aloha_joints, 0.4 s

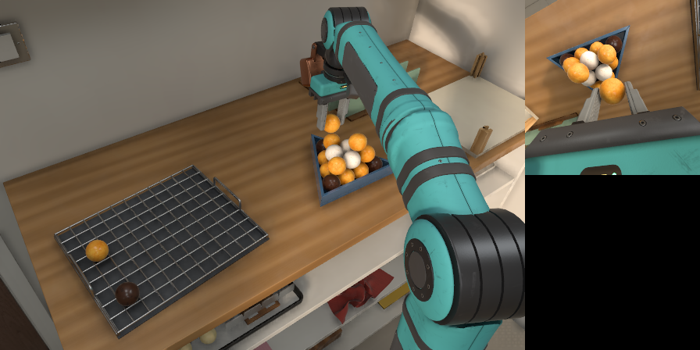R joints 24 -1 93 0 88 -19, 601 -237 167, -1 1 -100, 8 100 1, 43. Camera -27 336 781, 62 -38 -69, -51 -86 2
[0.417, -0.010, 1.631, 0.008, 1.528, -0.340, 0.39]

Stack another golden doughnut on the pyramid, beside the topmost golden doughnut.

[0.476, 0.027, 1.604, -0.001, 1.516, -0.400, 0.39]
